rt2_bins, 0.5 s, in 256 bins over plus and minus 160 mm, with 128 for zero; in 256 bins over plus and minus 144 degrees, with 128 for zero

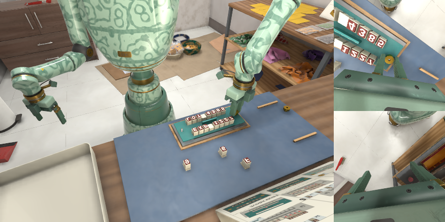R 365 -303 2, 0 0 -100, 0 100 0, 110. L 240 462 55, 0 0 -100, -78 63 0, 24. Base. Camera 829 348 585, -70 -19 -69, -22 97 -5

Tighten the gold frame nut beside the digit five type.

0 128 128 128 128 128 128 0 128 128 129 128 128 111 217 128 128 128
